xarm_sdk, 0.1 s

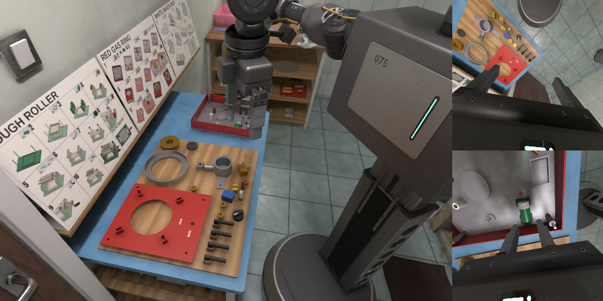R 259 -544 81, 0 1 -100, -84 54 0, 37. L 454 -47 487, 0 0 -100, 0 100 0, 110. Base. Camera 621 331 779, -24 -69 -69, -94 33 0
right.set_servo_cartesian([258.8, -544.0, 81.0, 179.8, 0.7, -122.7])
right.set_gripper_position(283)
left.set_servo_cartesian([453.9, -47.4, 487.0, 179.9, 0.0, -180.0])
left.set_gripper_position(850)
base.move(0.0, 0.0, 0.0)

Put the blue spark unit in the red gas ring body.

right.set_servo_cartesian([274.3, -514.2, 92.3, 178.8, 0.7, -116.7])
left.set_servo_cartesian([454.7, -47.3, 486.7, 180.0, 0.0, -180.0])
